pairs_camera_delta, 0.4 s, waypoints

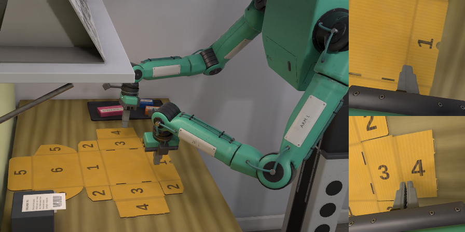R -195 33 1807, -17 96 22, -31 -26 91, 3. L -60 152 1563, -17 72 67, 96 -4 29, 0. Base. Camera 862, 9 -90 -42

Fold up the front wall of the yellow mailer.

R: position x=-2 y=+6 z=-8 rotation rx=+0.2 ry=+0.1 rz=-0.2 grip=+40 | L: position x=+2 y=+2 z=+1 rotation rx=-1.3 ry=-0.2 rz=-0.4 grip=+40 | base forward=+0 left=+0 turn_left=+0.0
